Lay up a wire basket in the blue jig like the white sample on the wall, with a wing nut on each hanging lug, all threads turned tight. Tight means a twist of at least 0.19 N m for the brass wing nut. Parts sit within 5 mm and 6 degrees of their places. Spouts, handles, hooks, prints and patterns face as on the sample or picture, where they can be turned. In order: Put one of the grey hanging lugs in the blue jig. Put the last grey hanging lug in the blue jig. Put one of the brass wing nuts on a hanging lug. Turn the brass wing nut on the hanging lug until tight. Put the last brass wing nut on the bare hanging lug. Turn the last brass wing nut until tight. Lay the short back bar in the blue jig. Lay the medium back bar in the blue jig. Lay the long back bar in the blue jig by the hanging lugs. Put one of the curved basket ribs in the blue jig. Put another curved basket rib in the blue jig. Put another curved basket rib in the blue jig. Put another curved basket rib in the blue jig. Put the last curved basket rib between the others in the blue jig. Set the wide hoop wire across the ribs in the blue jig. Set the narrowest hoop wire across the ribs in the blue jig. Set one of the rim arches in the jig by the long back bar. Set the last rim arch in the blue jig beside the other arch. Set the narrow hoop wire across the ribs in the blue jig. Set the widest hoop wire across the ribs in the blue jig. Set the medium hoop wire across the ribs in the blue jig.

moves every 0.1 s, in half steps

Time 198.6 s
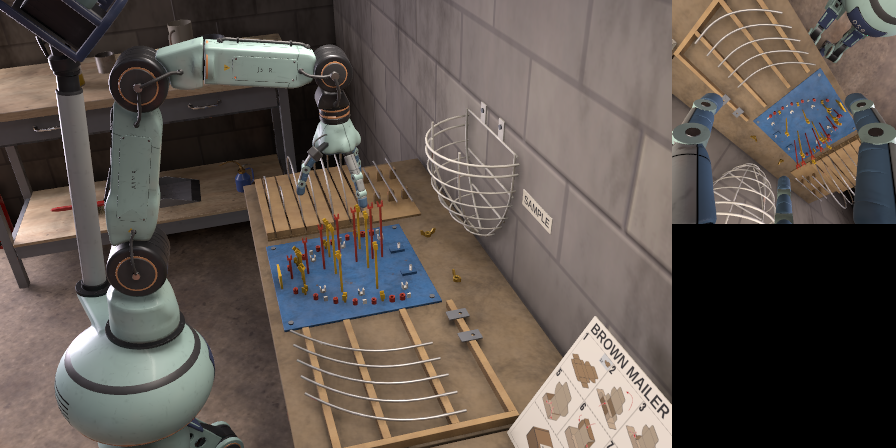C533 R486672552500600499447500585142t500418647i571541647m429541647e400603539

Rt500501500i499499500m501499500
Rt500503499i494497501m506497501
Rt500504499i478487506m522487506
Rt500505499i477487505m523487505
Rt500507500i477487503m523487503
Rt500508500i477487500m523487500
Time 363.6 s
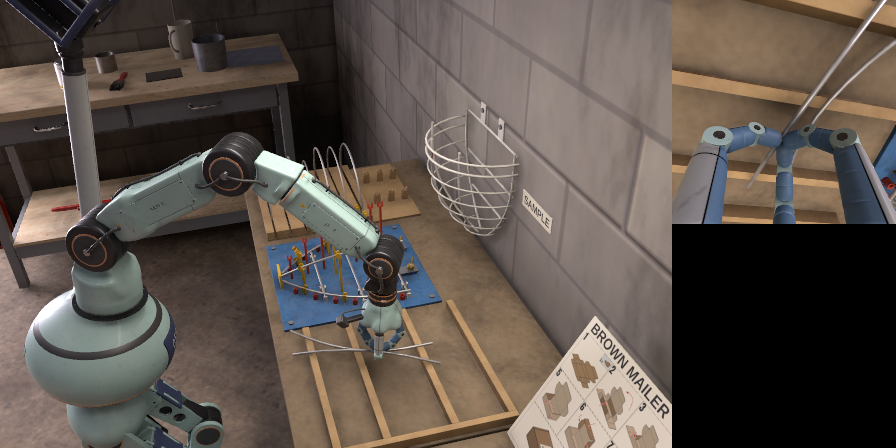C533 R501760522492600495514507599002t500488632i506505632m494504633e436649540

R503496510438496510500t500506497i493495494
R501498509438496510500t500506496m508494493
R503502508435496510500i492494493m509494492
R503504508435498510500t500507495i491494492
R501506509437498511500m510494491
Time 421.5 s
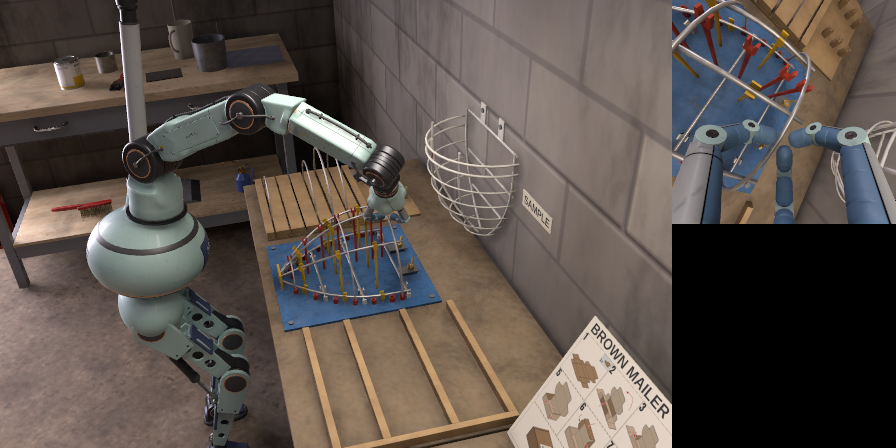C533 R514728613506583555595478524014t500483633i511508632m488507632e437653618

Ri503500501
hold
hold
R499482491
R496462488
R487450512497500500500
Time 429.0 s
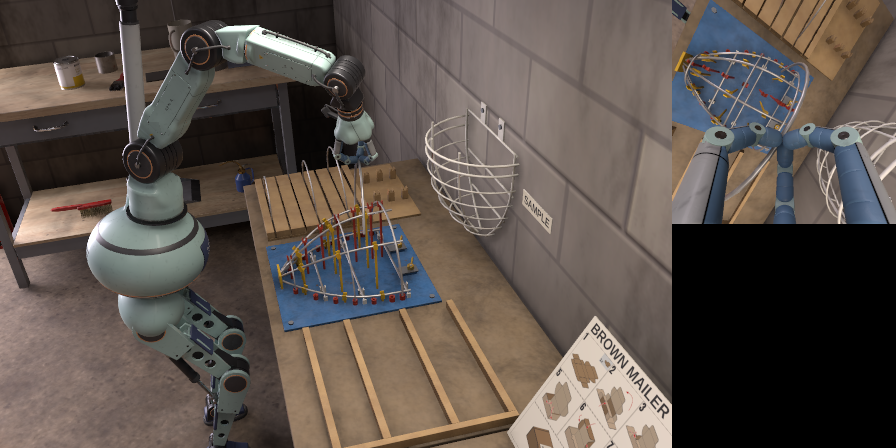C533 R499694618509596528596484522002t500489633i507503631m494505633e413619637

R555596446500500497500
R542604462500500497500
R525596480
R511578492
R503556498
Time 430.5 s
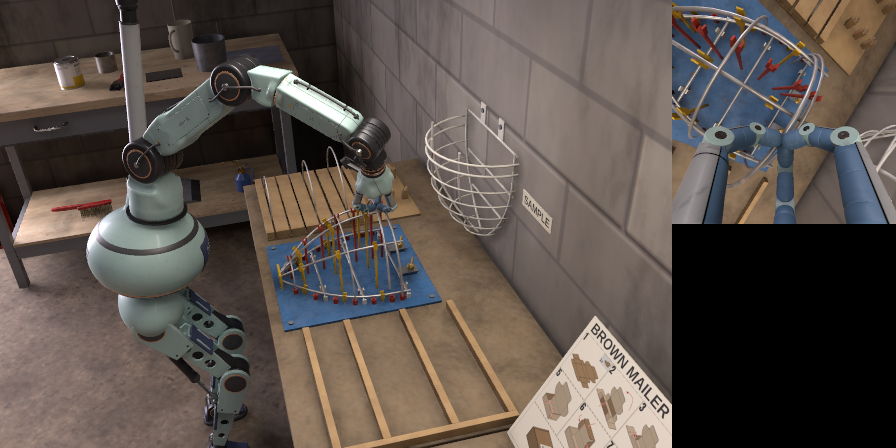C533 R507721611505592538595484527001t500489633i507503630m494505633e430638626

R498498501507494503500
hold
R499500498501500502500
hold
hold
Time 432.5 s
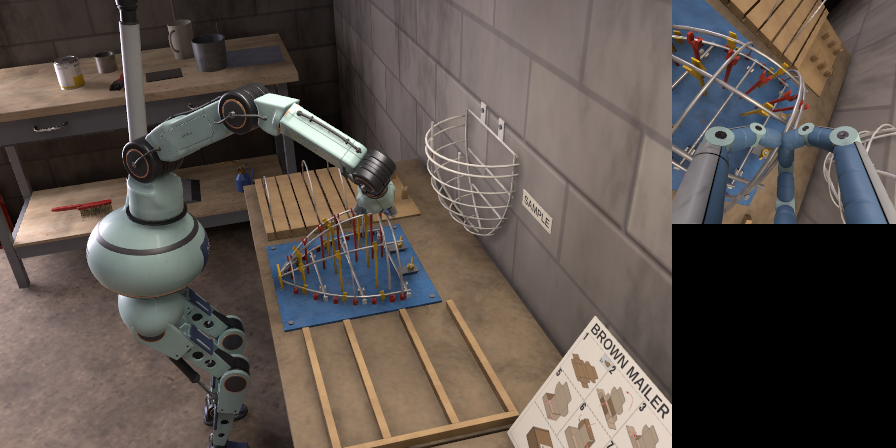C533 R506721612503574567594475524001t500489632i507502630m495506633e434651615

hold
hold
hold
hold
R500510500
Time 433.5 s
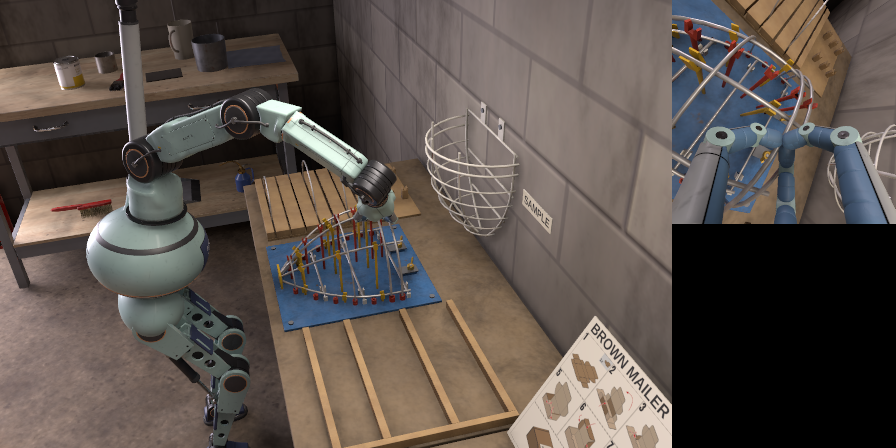C533 R506726611503574568593474525001t500490632i507502629m495506632e435654614

R501518504
Rt500506496i492498496m509491492
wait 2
R501498504
R501484504
R501474504
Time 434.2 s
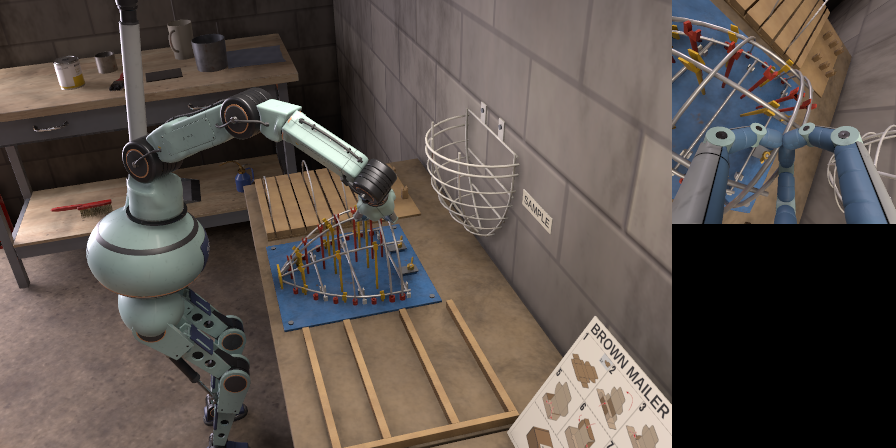C533 R506725612503574568593474525001t500490632i507502629m495506632e435653614

R498470501
R499482498
hold
hold
R500498500
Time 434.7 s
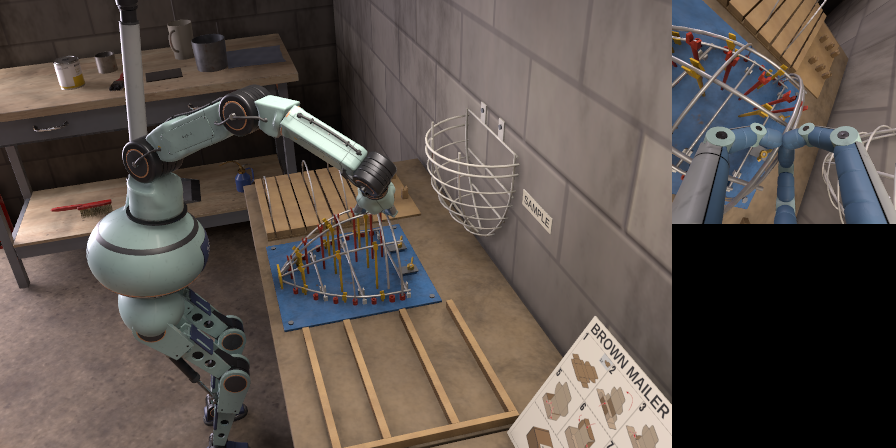C533 R506721612503574568593474525001t500490632i507502630m495506633e434652614

hold
hold
hold
R502500499508496501500
R500502497518494502500
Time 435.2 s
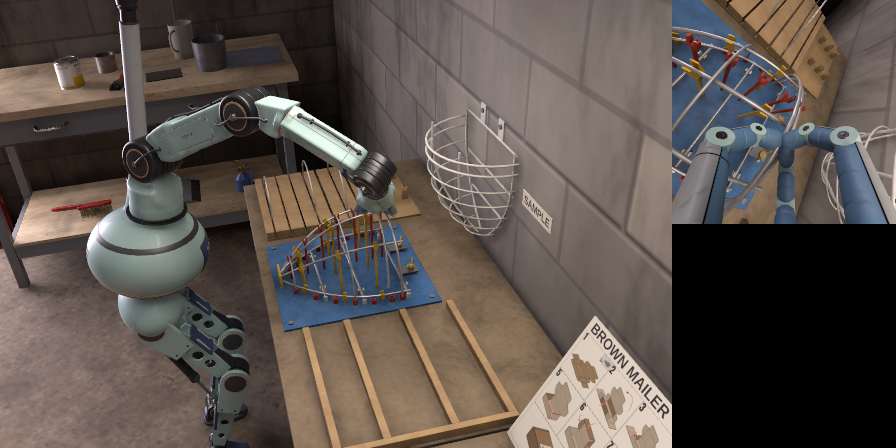C533 R506721612502573568593474525001t500490632i507502630m495506633e435653613

R500504497518492502500
R500500500514494499500
R500500500510496500500
hold
Rt500507495i493498495m510492491
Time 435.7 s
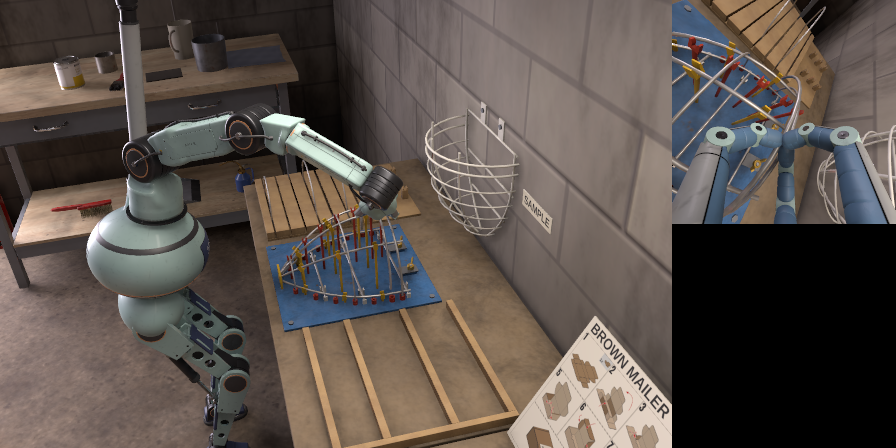C533 R506721612498564577592472526001t500490632i507502630m495506633e437662610

hold
hold
R498510501502500499500
R498520501503500498500
R500522500
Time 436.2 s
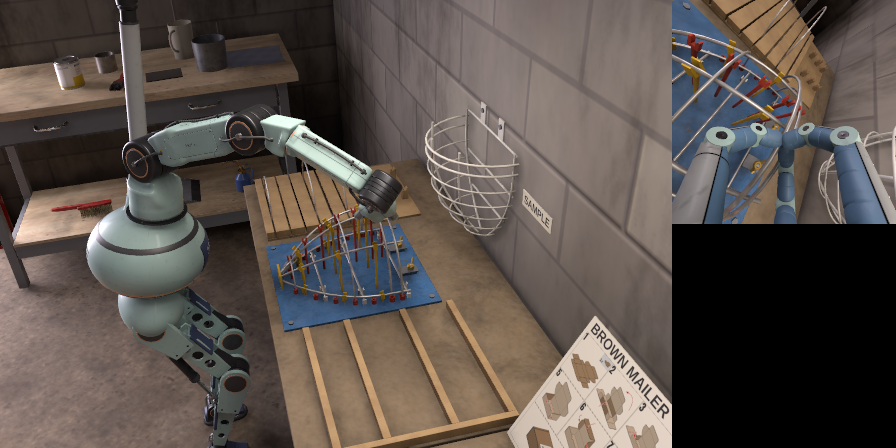C533 R506722612498563577592471526001t500490632i507502630m495506633e437662609

R500522500
R501520502
R501518502
hold
R501510502
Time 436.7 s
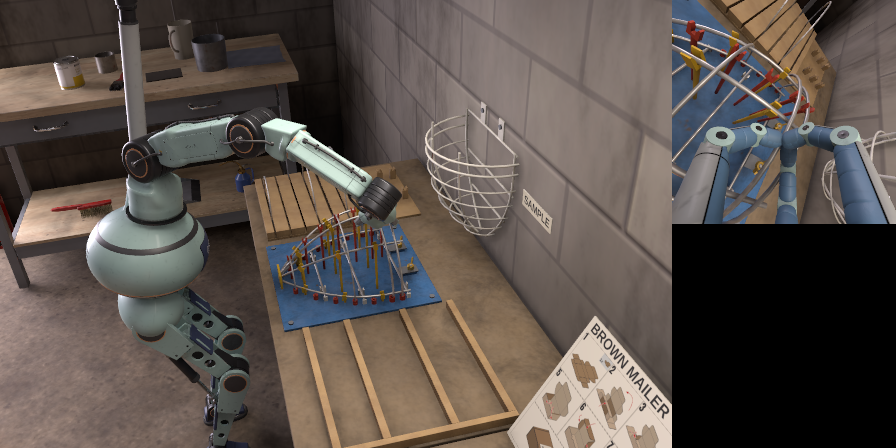C533 R506727612499563578592470526001t500490632i508501630m498507631e437664609

Rt500508494i491498495
Rt500507495
hold
R502502503
R502490503
R502474503
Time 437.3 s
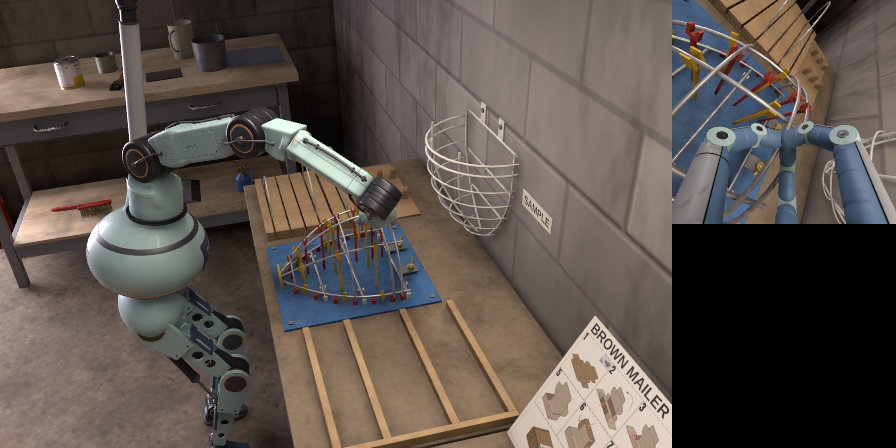C533 R506726612499563578592470526000t500492631i508500630m498505631e437664609

R501466502m507491493
R498472501t500506496
R500484500t500503502i497502503m499497502
R500494500i496502503
Rt500504501m499497501
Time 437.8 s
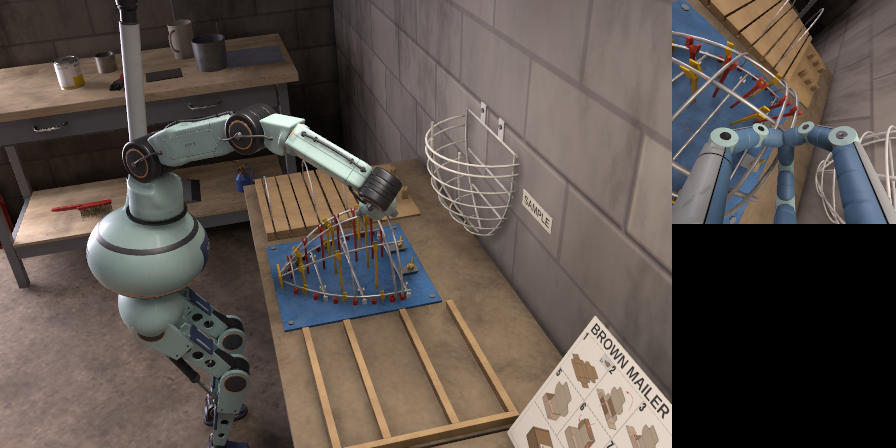C533 R506721612499563578592470526000t500492635i508502634m495505634e437662610

Rt500504497i495500498m504495497
Rt500505496i494499496m505495496
Ri495499497m504495496
hold
Rt500504497
R501502494493504500500t500502497i498500498m501497497
R503504483483508500500t500497498i502503499m496500498
R504506472471514501500t500492499i506505500m491503499
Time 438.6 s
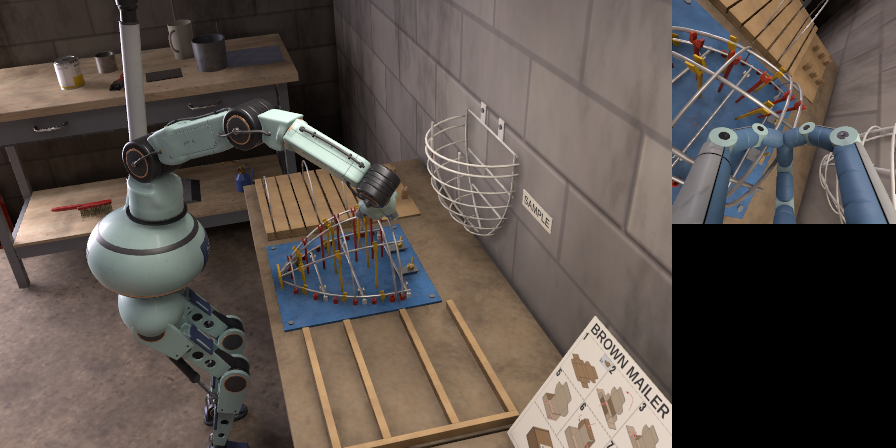C533 R507721609502569572593472524002t500490633i508503632m493504632e436659610

R507508465462520503500t500492499i507505500m491504500
R507508465460520502500
R505508469463518500500t500498500
R504506472470514499500i500501500m499501500
R503504480478510501500
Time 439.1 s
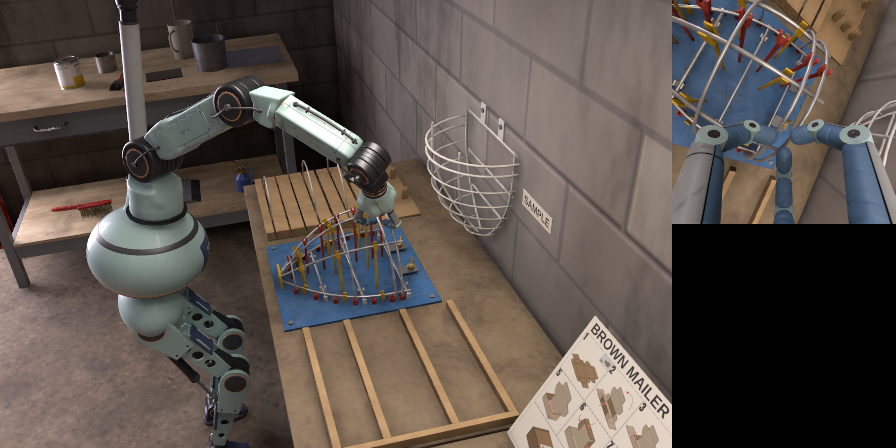C533 R508724601510587548596480517017t500483633i514508632m486508633e432646616

R503502488487508502500
hold
hold
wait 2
R502512506500498500500
R505522511
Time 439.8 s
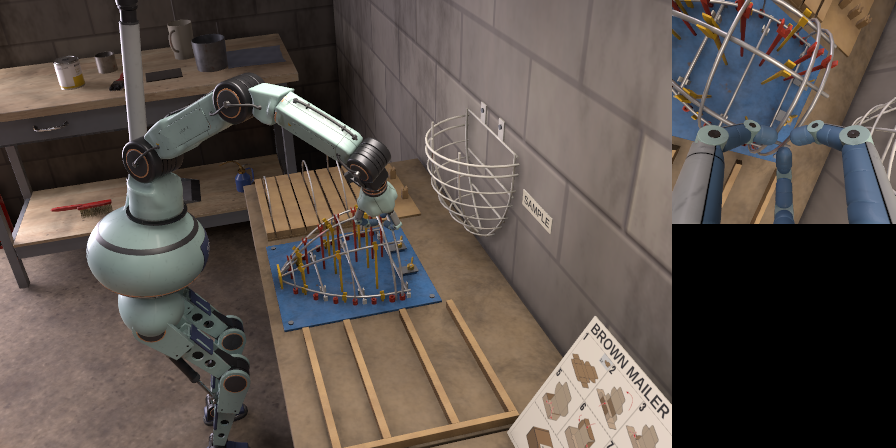C533 R509725600510590543597481515017t500484633i514508632m486508633e432645617

R507526513500498500500
R505526514
R503522510
R501518509
hold
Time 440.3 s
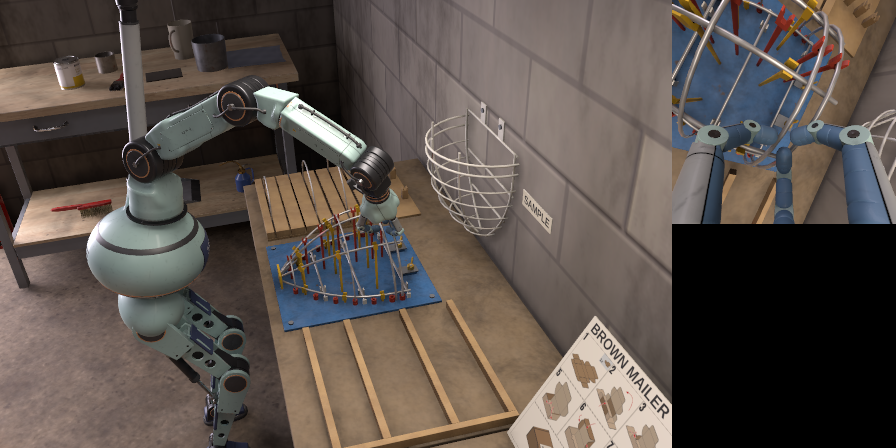C533 R510731603510590543597481516017t500484633i514508632m486508633e433647618

hold
hold
Rt500505500i496498500m504497500
hold
Rt500505500i496497500m505497500
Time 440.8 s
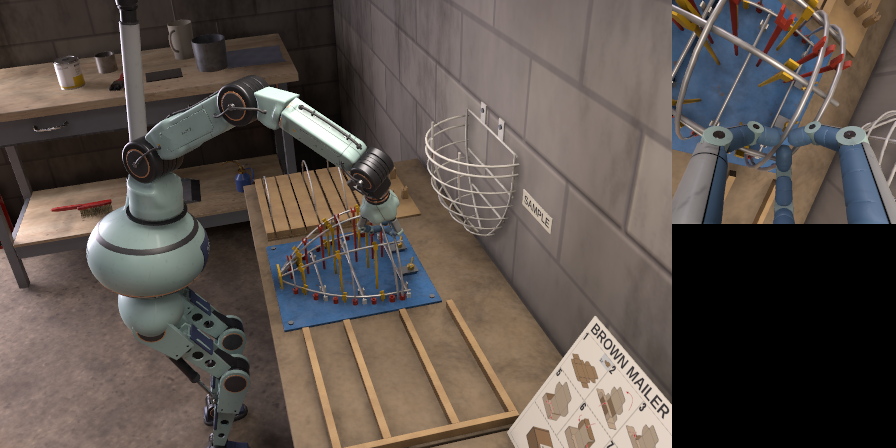C533 R510732603510590543597481516010t500487633i511507633m489506633e433647618

Ri496497500m505497500
Rt500500499i500499500m505497499
Ri501500500m505497499
Rt500501499i499499499m503498499
Rt500505498i495497497m504497497
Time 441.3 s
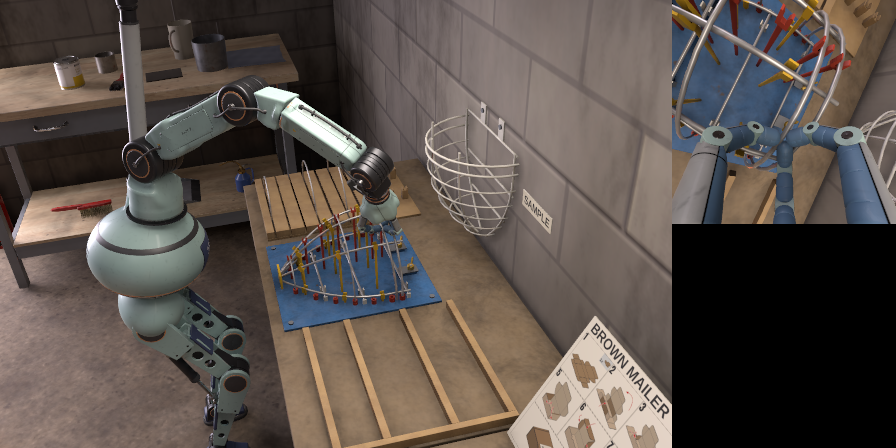C533 R510732603510590543597481516005t500487633i510506633m494505633e433647618

Rt500508496i491495494m507495494
Rt500510494i489494492m509493491
Rt500507495i492495494m507495493
Rt500504497i497497497m503496496
Rt500503498i498497498m502497497
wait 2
R500496503497500500500
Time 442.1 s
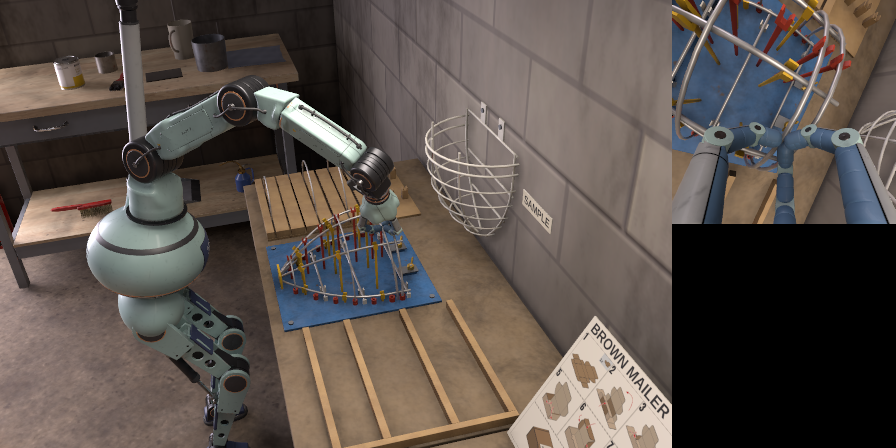C533 R510732603510590543597481516003t500489632i507505631m494505632e433647618

R497490507494500499500
R496486508493500500500
R495488506494502502500
R495490504495506504500
R493494500497506502500
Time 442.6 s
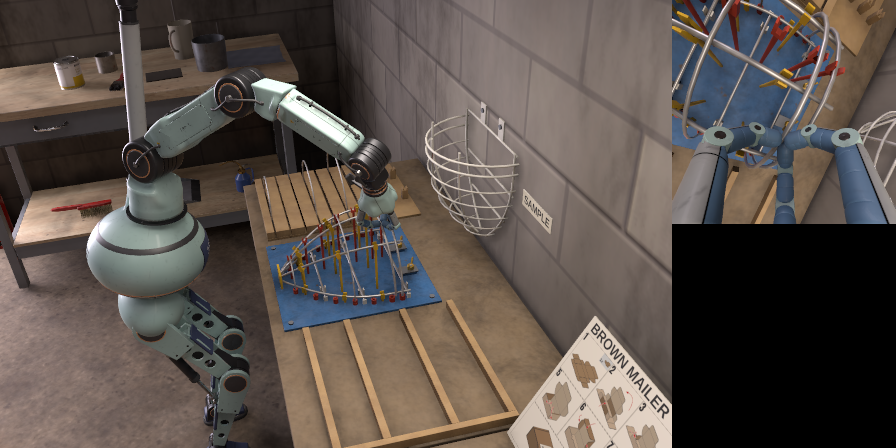C533 R509729604510592538597483516003t500489632i507505632m494505632e432643621

R494496499498504501500
hold
hold
hold
hold
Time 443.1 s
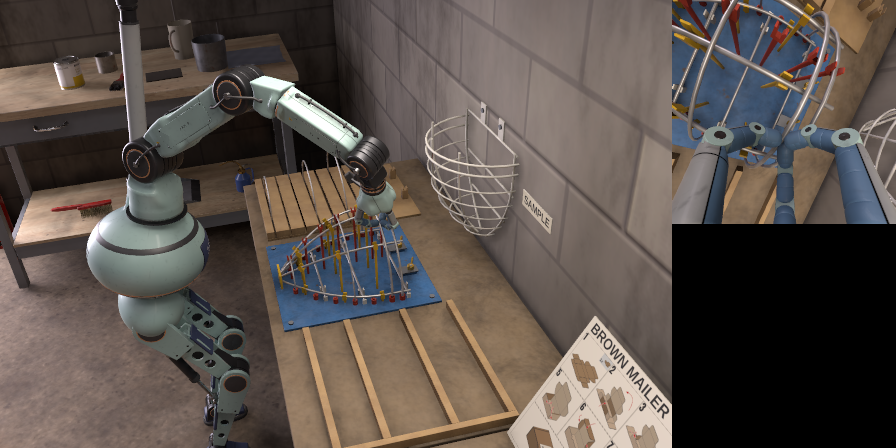C533 R508729604510592537598484513003t500489632i507505632m494505632e431642621

R500504497501500502500
R501508494504500502500
R501510492506500501500
R501510492504502502500
hold
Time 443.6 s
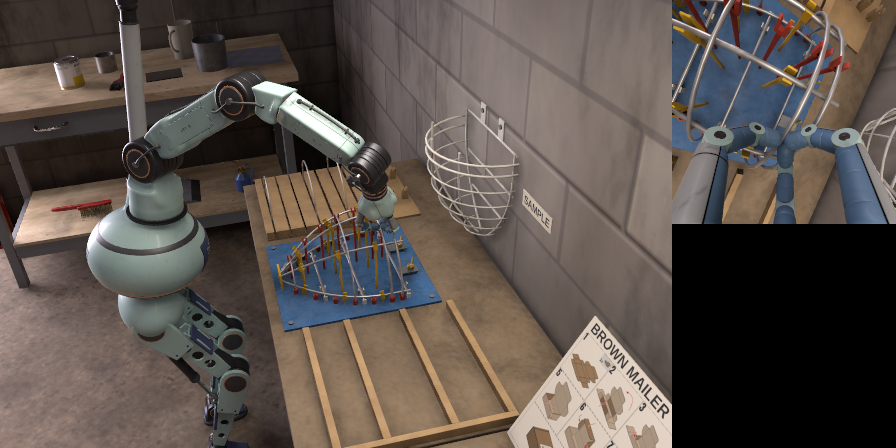C533 R508731603509591540598484513003t500489632i507505632m494505632e432645619

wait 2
Rt500503498
Rt500500499i502500499m498499499
Rt500497500i506502501m494502500
Rt500496500i507502501m492503500
Rt500496501m493503501
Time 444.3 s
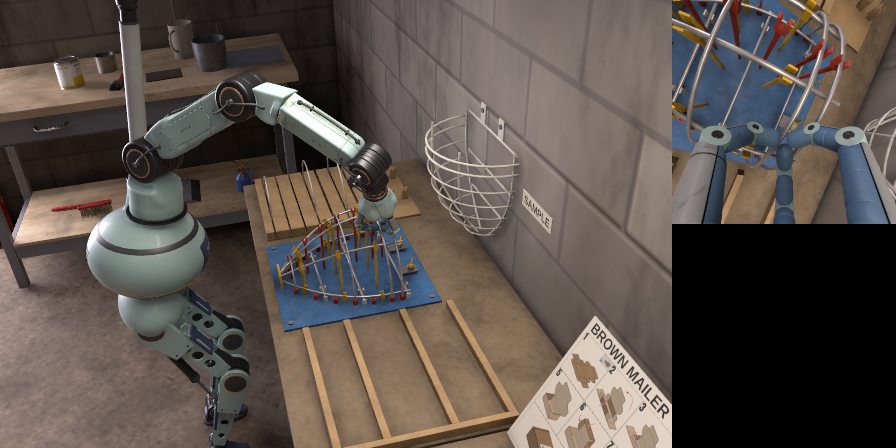C533 R508731603509591540598485512010t500486632i511507632m489507632e432645619

Rm496501501
R500502500t500499500
hold
R500502500
Rm501500500
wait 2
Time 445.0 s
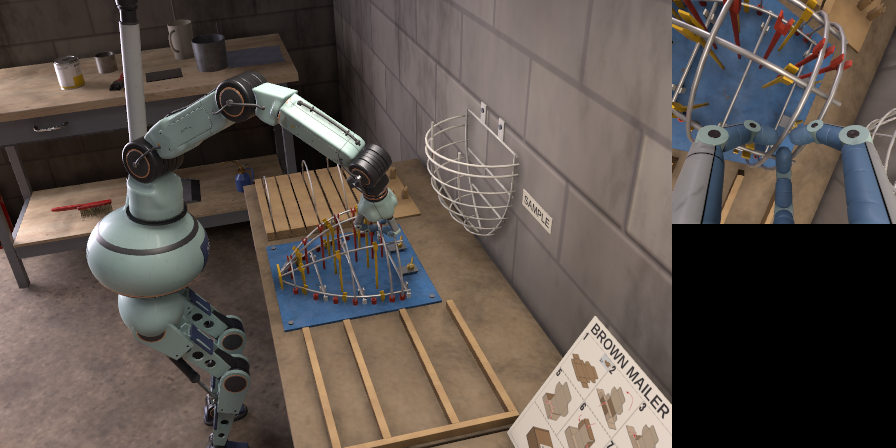C533 R508731603509591540598485512016t500484632i514508632m486508633e432645619

R500480493
R496460491500496500500
R482452513495484496500
R469454539490470493500
R457466563486454491500
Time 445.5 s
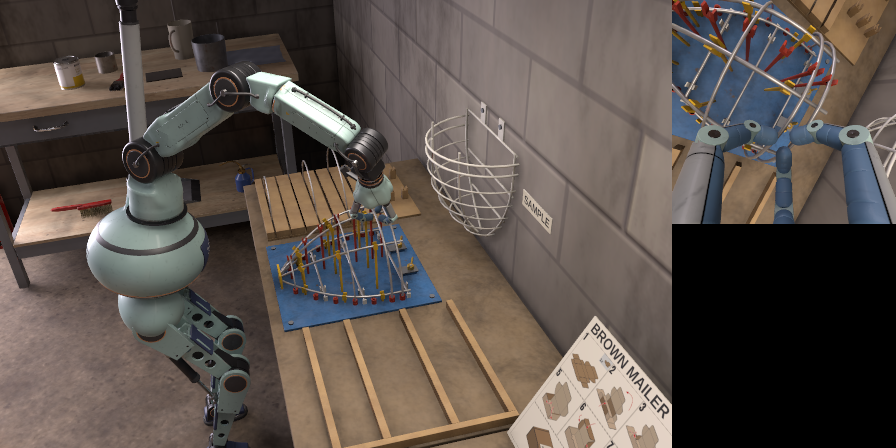C533 R505722606507592537596483524016t500484632i514508632m486508633e429638623

R448482575481444491500
R445492577483442493500
R443494578484440495500
R443498581485438496500
R443500581486438498500
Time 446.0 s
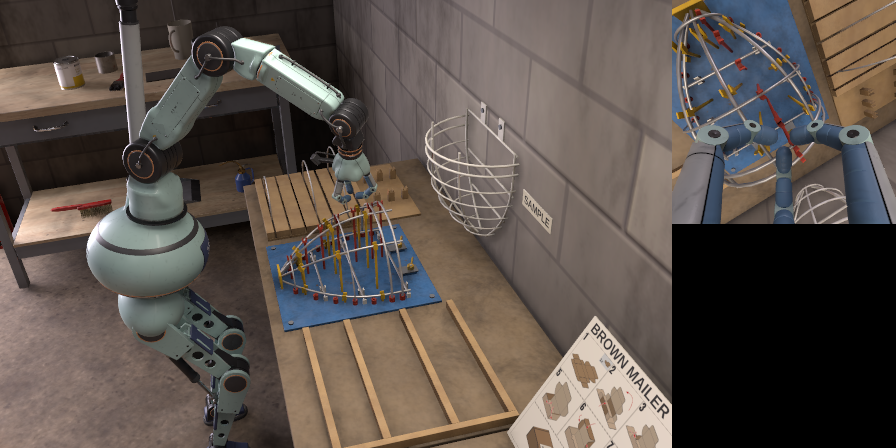C533 R489720626497597523566485573016t500484632i514508632m486508633e418622639

R443502578488440501500
R444502580490438503500
R444504580491436504500
R443506581492438506500
R441508579493438507500
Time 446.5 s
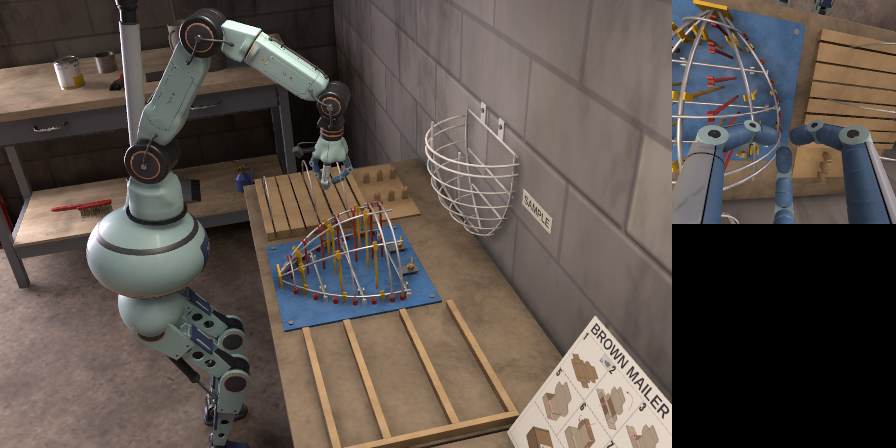C533 R474721648486599508515494599016t500484632i514508632m486508633e409615652

R443508578494438509500
R444508580495438511500
R444510580497438512500
R441510579498440514500
R441512579500440517500
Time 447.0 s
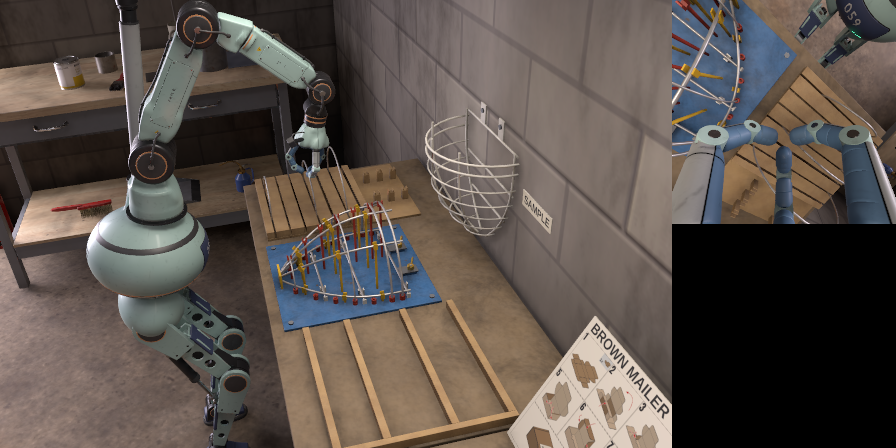C533 R458723669476597492458497591016t500484632i514508632m486508633e404612661

R441512579501440519500
R445514577501442519500
R445516577504444522500
R443518578503442525500
R443518578504444526500
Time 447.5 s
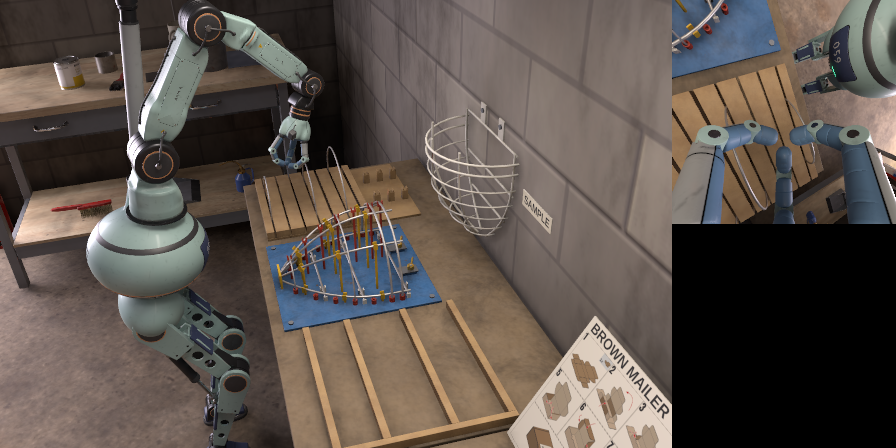C533 R444727687467592478420485559016t500484632i514508632m486508633e405615672

R442520577507446527500
R443524575508448529500
R445526574508448529500
R452530564506456525500
R463534551505468521500
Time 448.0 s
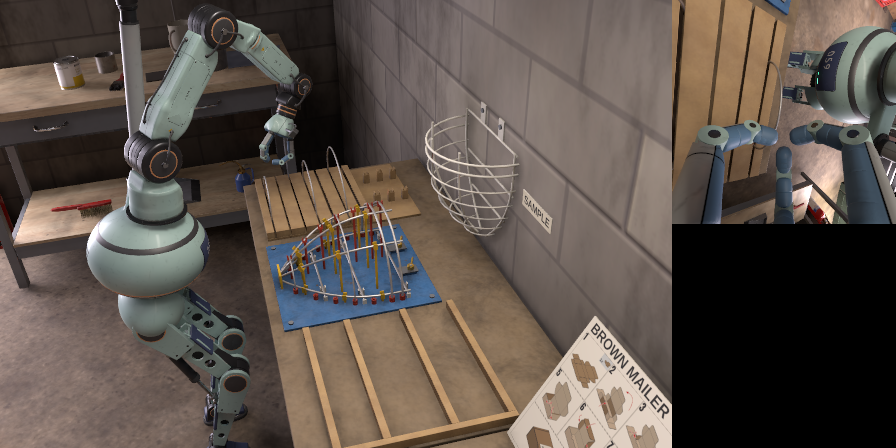C533 R428733709459583463409459509016t500484632i514508632m486508633e409622688

R478538531505480514500
R493536510
R498522501501500502500
hold
hold
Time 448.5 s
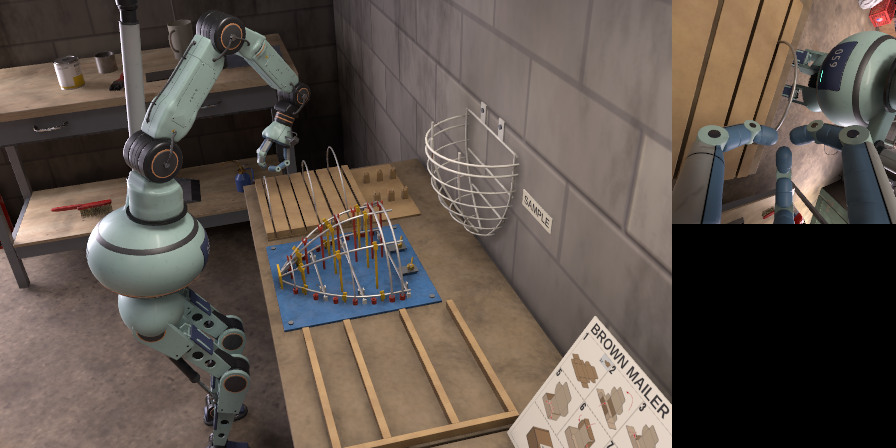C533 R425740713457581460412453500016t500484632i514508632m486508633e411627694

hold
hold
R495514494501500502500
R491528487501500504500
R488530487
R490524490
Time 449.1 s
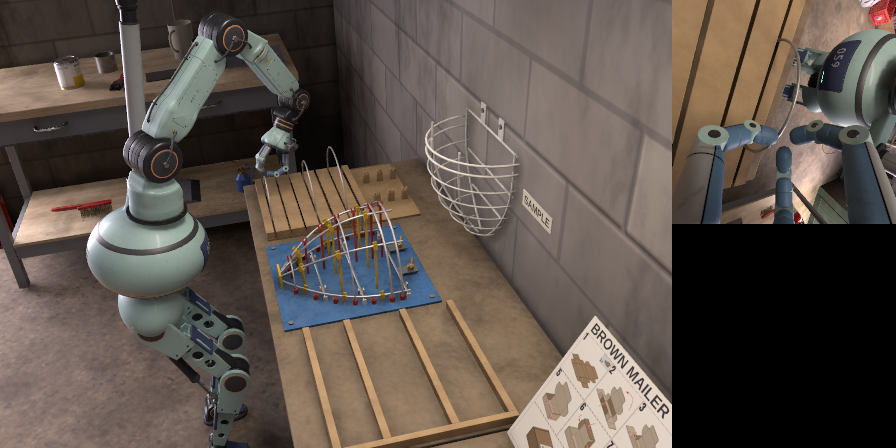C533 R423745711455580461413451500016t500484632i514508632m486508633e413629694

R494512495
R498504497
hold
hold
Rt500505500i496498500m504498500
hold
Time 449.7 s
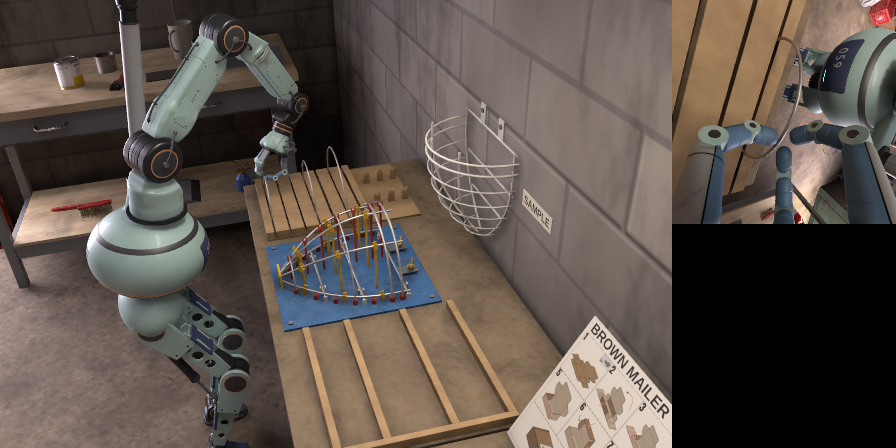C533 R422746711455581461413451500014t500485632i513507633m487507633e413629695

Rt500505500i496498500m504498500
Rt500504500i496498500m504497500
Rt500504500i496498500m504497500
Rt500499500i496497500m504497500
Rt500499500i495497500m505497500
